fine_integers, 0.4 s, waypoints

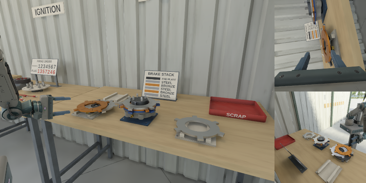R 400 508 91, 98 8 -16, -16 0 -99, 62. Base. Camera 260 -328 370, 55 79 -27, 82 -57 -2
40040,50798,9138,-13533,12691,-10680,6157,0,0,0

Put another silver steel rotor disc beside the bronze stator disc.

48253,38574,9217,-15605,11721,-8602,2357,-2,0,-2
